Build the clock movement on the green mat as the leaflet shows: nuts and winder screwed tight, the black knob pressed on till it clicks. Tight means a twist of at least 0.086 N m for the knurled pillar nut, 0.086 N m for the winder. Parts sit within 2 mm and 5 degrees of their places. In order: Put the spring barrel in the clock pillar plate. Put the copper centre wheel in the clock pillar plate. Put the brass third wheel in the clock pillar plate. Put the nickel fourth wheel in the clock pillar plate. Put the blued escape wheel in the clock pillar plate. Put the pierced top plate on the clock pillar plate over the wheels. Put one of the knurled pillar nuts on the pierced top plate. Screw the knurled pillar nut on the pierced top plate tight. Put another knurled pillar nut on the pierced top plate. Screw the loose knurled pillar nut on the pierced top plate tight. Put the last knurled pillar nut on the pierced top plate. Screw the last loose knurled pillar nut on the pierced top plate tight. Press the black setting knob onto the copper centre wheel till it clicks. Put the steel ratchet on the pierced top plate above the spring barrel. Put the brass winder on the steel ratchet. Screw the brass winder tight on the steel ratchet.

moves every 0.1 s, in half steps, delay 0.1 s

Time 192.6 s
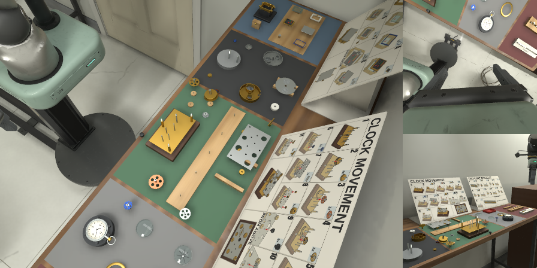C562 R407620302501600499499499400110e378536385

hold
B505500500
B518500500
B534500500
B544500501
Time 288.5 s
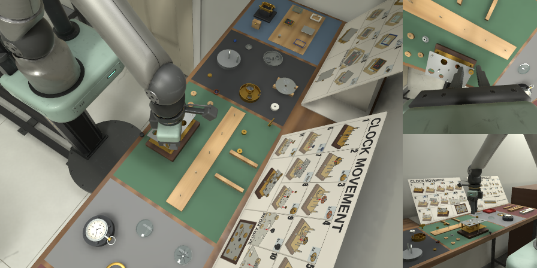C562 R486662331501600499504499400030e429544370

R579526505501442502500e548534468
R578526503500442500500
R579524505500442500500
R579524505500442500500
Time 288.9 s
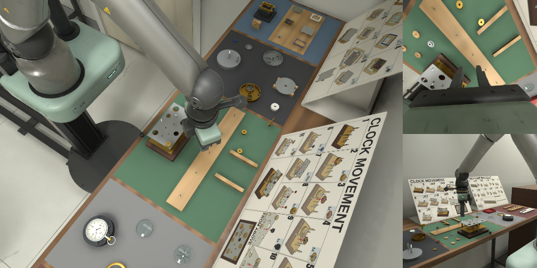C562 R501667332500600499543499410030e437550365

R580526503500442500500
R578526503501442498500
R574524504501446498500
R563522503500454500500
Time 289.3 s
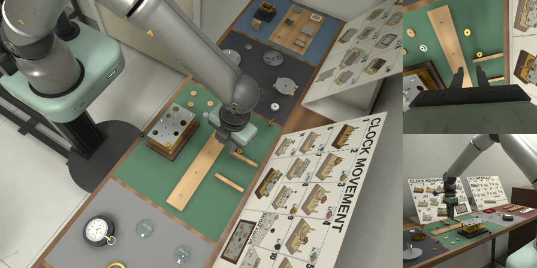C562 R521673333500600499581500441030e451563359

R541522503500470500500
R518524503501486498500
R504516499
R501508498
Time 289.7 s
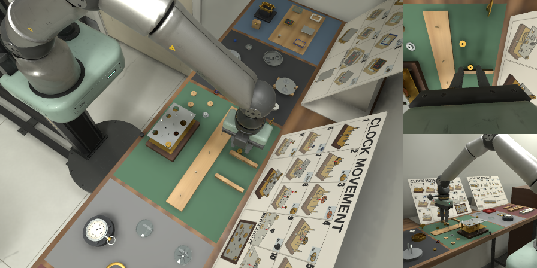C562 R526677334500600500589500454030e455568357

R500502500
hold
hold
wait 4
R500510500500500500494
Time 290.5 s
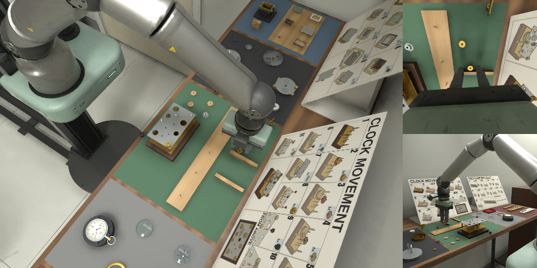C562 R527678334500600500589500453030e455568357

R502522499
R502524499
R500518500
R498510501
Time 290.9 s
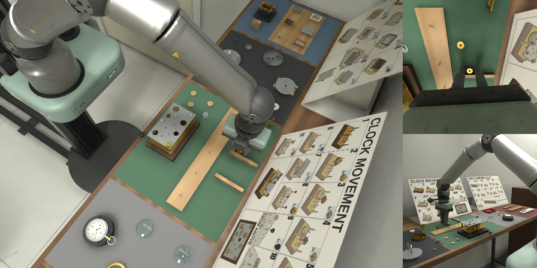C562 R527682333500600500589500454024e456570356

R500504500
hold
hold
R500500500502500501476
hold
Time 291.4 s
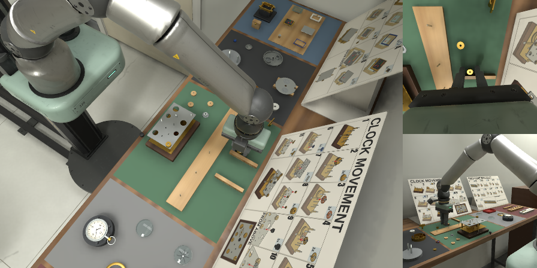C562 R527683334500600500589500454024e457571356

hold
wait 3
R500486500
R500470500498498499500
R495460503498488499500
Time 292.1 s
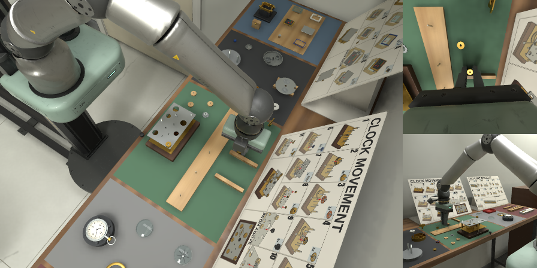C562 R527680333500600500589500454014e456569356

R490462506500476500500
R486472506501454502500e477482487
R485482510501434502500e476486481
R480488513500420500500e472484482
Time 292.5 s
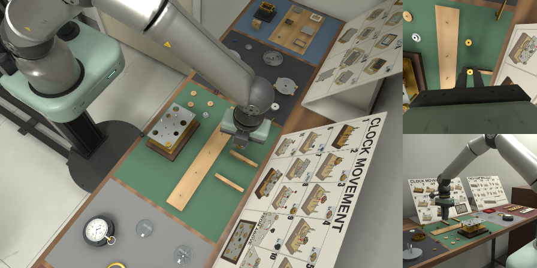C562 R525674335500600500596500473014e452566356

R475488516500410500500
R473486515500404500500
R473486515502400501500
R471486517502400501500
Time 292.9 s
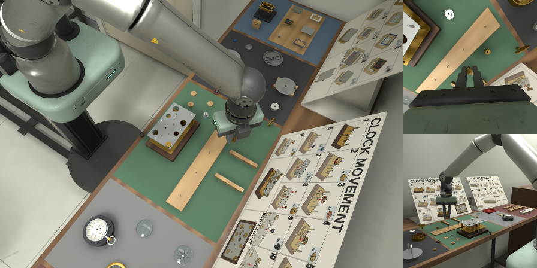C562 R519671338500600500588500548014e444561351

R471486517500402500500
R472486517500400500500e467490478
R473486515499400502500e466492474
R471486515499402502500
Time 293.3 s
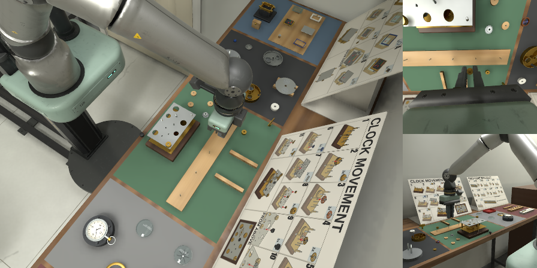C562 R513668341500600500539500592014e438559348

R472486517502402501500
R472486517502400501500
R473486515500400500500
R473486515500400500500
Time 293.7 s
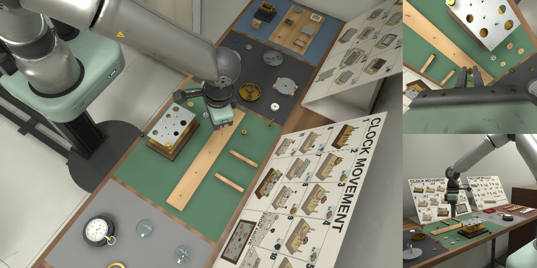C562 R507665345500600500464500593014e431557343

R473486515500402500500e468500475
R473488515500402500500e466504472
R471488517499400502500e468504475
R472486517499402502500e470504475
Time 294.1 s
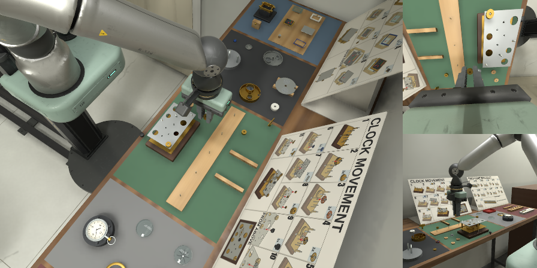C562 R501661348500600499410500543014e424557339

R473486513500408500500
R478490513502418501500
R480494511502428501500
R485506508500446500500
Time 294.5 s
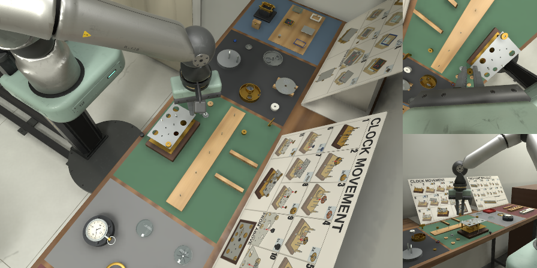C562 R495659352500600500403500474014e417558333

R490516508500464500500
R497522503500482500500
R498526499500494500500
R498518499
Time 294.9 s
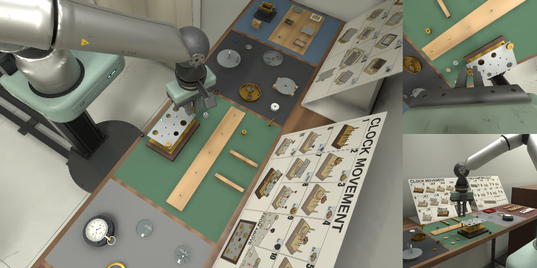C562 R493661353500600500416500447014e416560330

R499508502
hold
hold
hold
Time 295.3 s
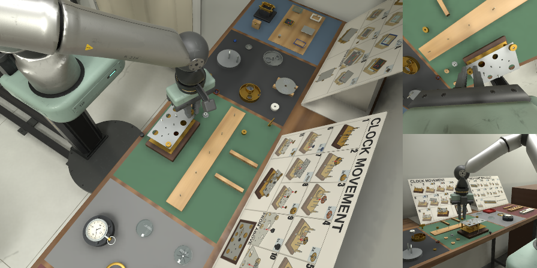C562 R493664353500600500416500446014e417561330

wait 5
R500502500
R500504500502492501500
R502504501502476501500
R502504501500466500500e501520480
R500504500498464499500
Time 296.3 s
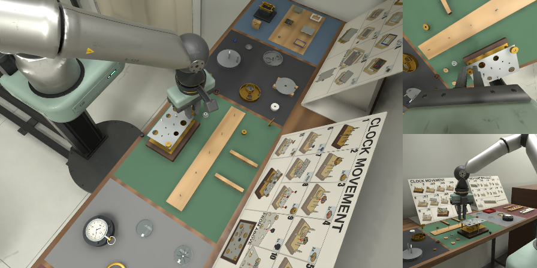C562 R493665353500600501421500439014e418562328

R500506500500472500500
R500506500
R500506500
R500506500
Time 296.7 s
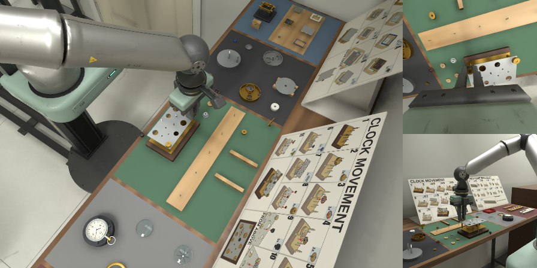C562 R493666353500600500434500425014e418565325

hold
hold
R501502498500500500514
R501502498500500500508
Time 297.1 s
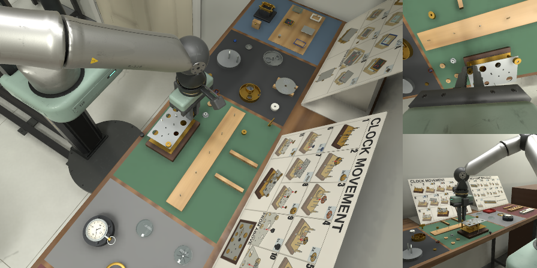C562 R493666353500600500434500425016e418566325

R500500500
R497500503
R495500505
hold
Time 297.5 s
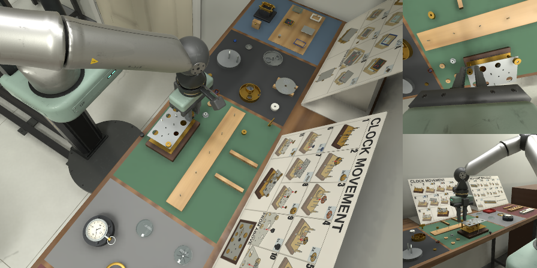C562 R493667354500600500434500425022e418566325

hold
R500500500500500500479
hold
hold
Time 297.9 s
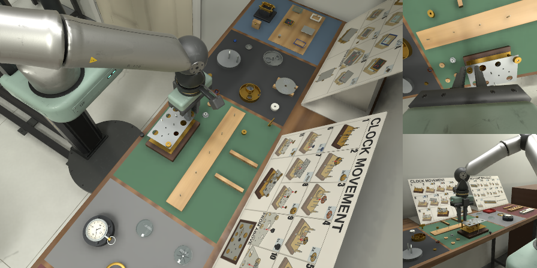C562 R492667354500600500434500425014e418565325

hold
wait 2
R500500500500514500500
R500500500500534500500
R500500500499568502500
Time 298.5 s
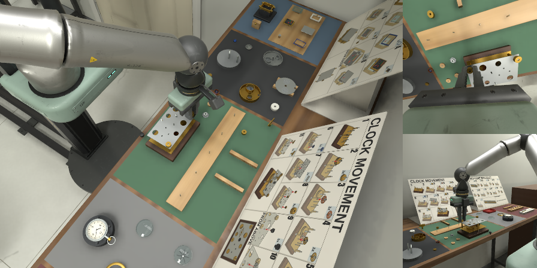C562 R492667354500600500431500428014e418565326

R500500500499598502500
R500500500498612499500e508466546
R500500500498614499500
R500500500500614500500
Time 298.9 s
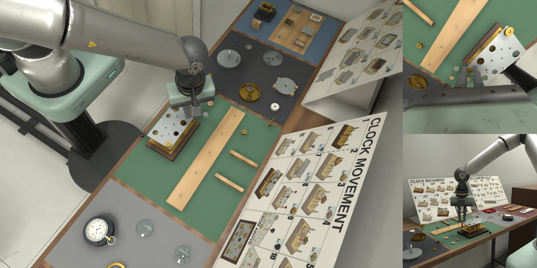C562 R492667354500600500401500487014e419558334

R500500500500614500500
R500500500499612502500
R500500500499612502500
R502500501500614500500e510484538
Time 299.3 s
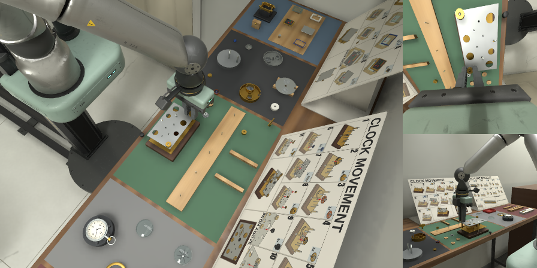C562 R492667354500600500426500568013e422552345

R502500501500614500500
R502500501500614500500
R502500499498614499500
R502500499498614499500
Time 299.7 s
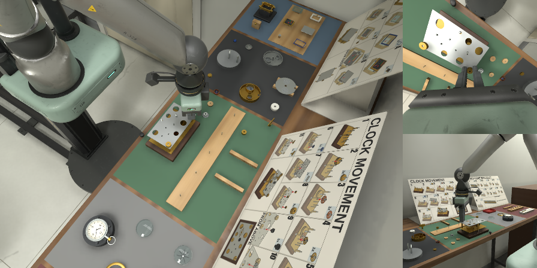C562 R492667354500600500516500599013e425548356

R501500498500612500500
R501500498500612500500e508494525
R501500498500614500500
R501500498500614500500
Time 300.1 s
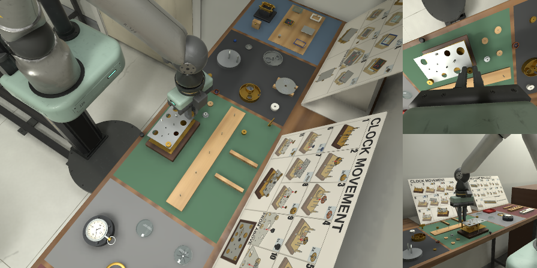C562 R492667354500600500579500561013e426546361

R501500498498614501500
R501500498498614501500
R501500498500614500500
R501500498500614500500e507498519
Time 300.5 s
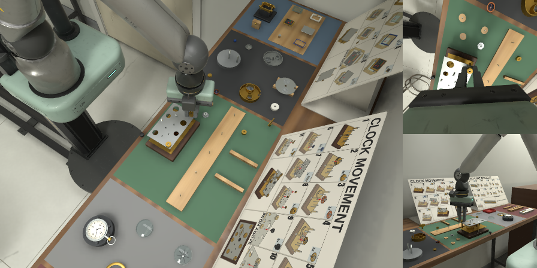C562 R492667354500600500597500477013e429545367

R501500498498612499500
R501500498498612501500
R501500498499608502500
R501500498500580500500
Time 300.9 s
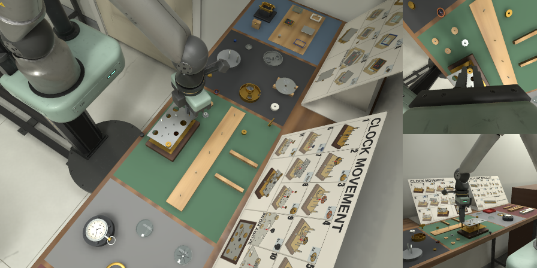C562 R492667354500600500546500411013e430545372

R500500500498548499515
R500500500498522499508
R500500500500506500500
hold
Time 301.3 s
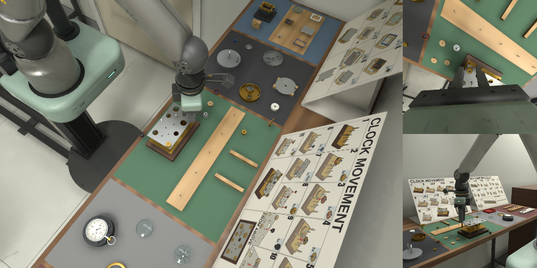C562 R492667354500600500505500400023e431545375

hold
hold
R500500500500484500500
R500500500500464500500
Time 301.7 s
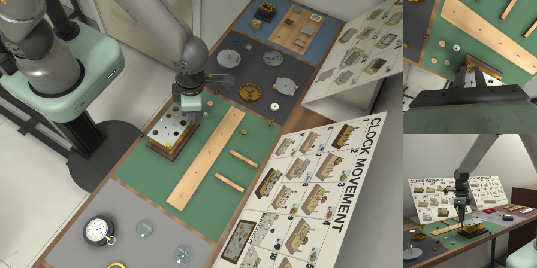C562 R492667354500600500506500400021e431545375

R500500500500432500500
R498500499500404500500e490500475
R498500499500390500500
R500500500502386501500
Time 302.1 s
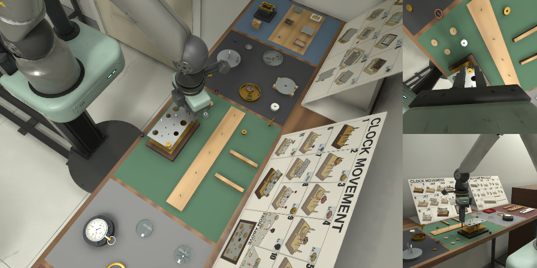C562 R492667354500600500569500427021e430545371

R501500502502386501500
R500500500500388500500
R498502499500388500500
R500502500500386500500e490506468
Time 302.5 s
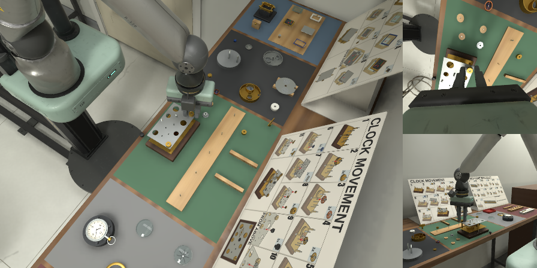C562 R492667354500600500600500506021e428545366

R500500500502386501500
R500500500502386501500
R500500500500386500500
R500500500500388500500
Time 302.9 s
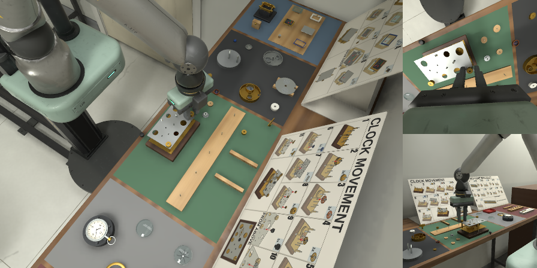C562 R492667354500600500568500574021e426547360

R500500500500388500500e490510462
R500500500500386500500
R500500500500386500500
R499500502500388500500
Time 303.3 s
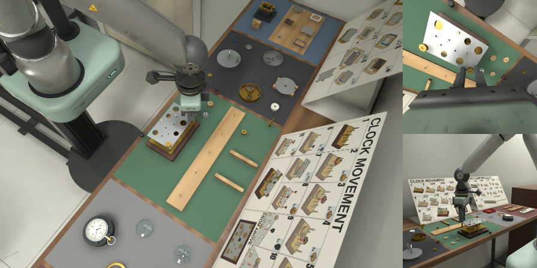C562 R492667354500600500487500599021e424549353

R500502500500388500500
R500502500502386501500e488524451
R500500500500386500500
R500500500500388500500
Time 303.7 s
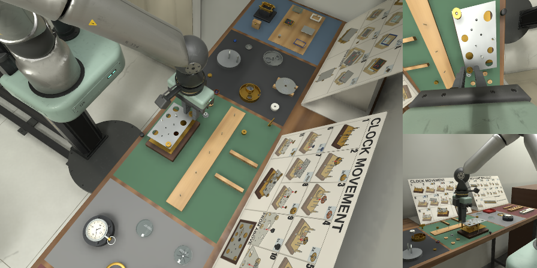C562 R492667354500600500416500554021e422552344

R499500502500388500500e489530449
R501500498500386500500
R501500498500386500500
R500502500500394500500
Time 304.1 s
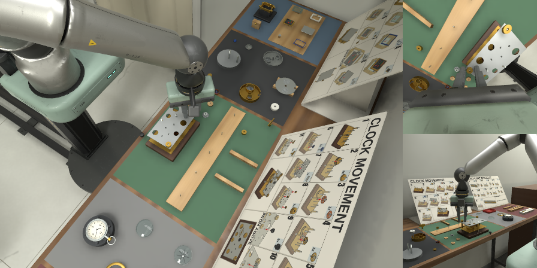C562 R492667354500600500405500470021e419559333

R500502500500422500500
R499500502500452500479
R499500502500478500500
hold
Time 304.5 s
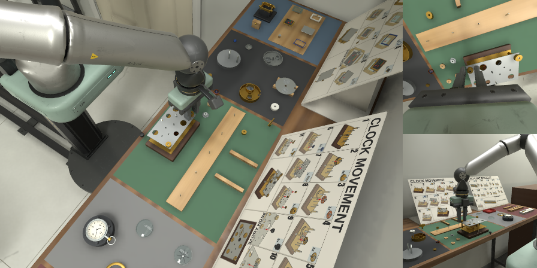C562 R492667354500600500432500426021e418564326

hold
hold
hold
hold
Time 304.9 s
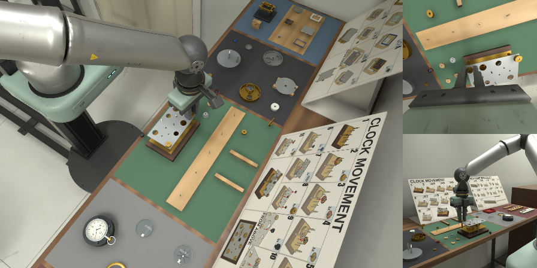C562 R492667354500600500433500426014e418564326

hold
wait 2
R500500500500514500500e500502500
R500500500500534500500
R500500500500568500500
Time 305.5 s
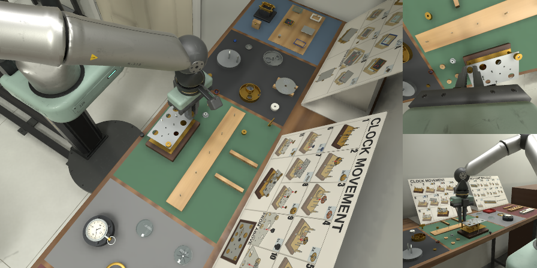C562 R492667354500600500427500432013e418565326

R500500500500598500500
R500500500500610500500
R500500500500614500500
R500500500500614500500e511472544
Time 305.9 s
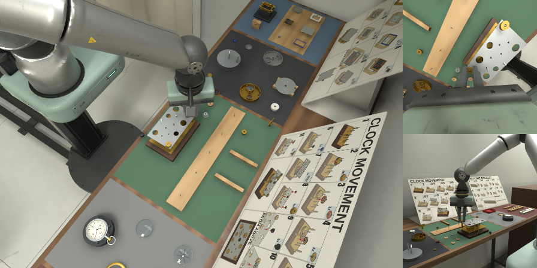C562 R492667354500600500400500499013e420558334

R500500500499612502500
R500500500499612502500
R498500499499614502500
R498500499500614500500
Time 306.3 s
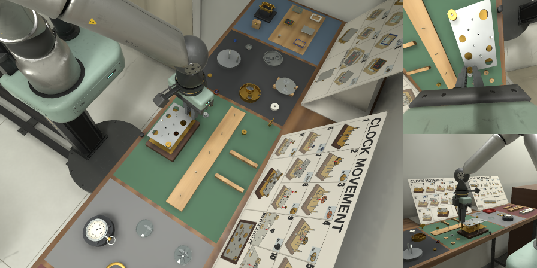C562 R492667354500600500444500583013e423551347

R498500499499612502500e511486536
R498500499499612502500
R498500501499614502500
R498500501499614502500
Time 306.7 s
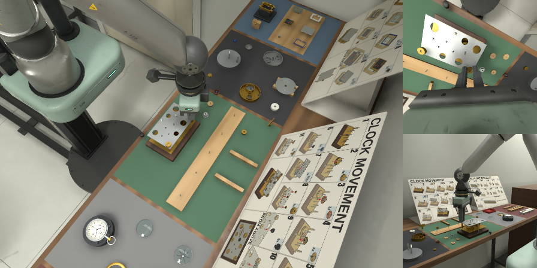C562 R492667354500600500516500599013e424548354

R498500501499612502500e509492529
R498500501499612502500
R499500502499612502500
R499500502499614502500
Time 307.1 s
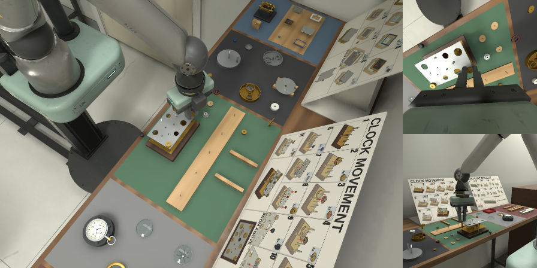C562 R492667354500600500586500551013e427546361

R499500502500614500500
R499500502500612500500
R499500502500612500500e507498521
R499500502500614500500
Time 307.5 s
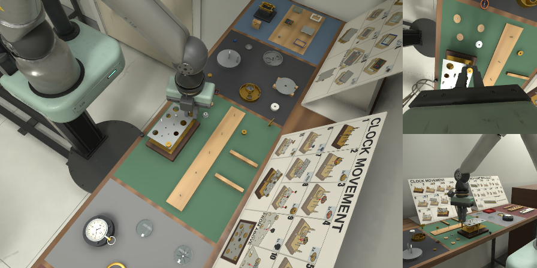C562 R492667354500600500590500457013e429545368

R499500502500614500500
R499500502499612502500
R501500502499606502500
R501500502500580500500
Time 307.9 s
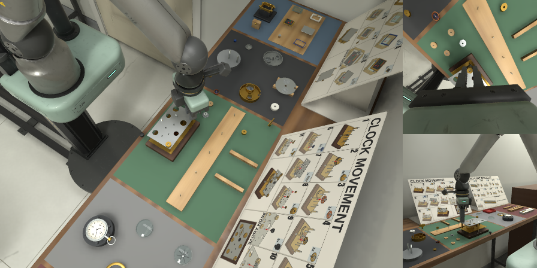C562 R492667354500600500527500404013e431545374

R501500502500548500514
R502500501500520500509
hold
R498500499500500500500
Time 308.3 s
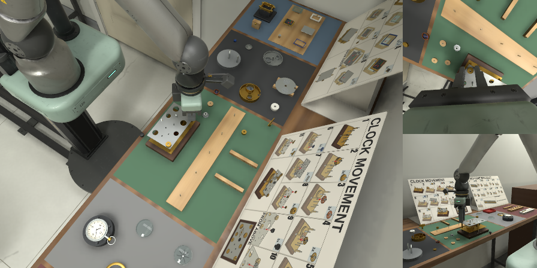C562 R492667354500600500505500400022e431545375

hold
R500500500
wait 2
R500500500500486500500
R500500500500466500500
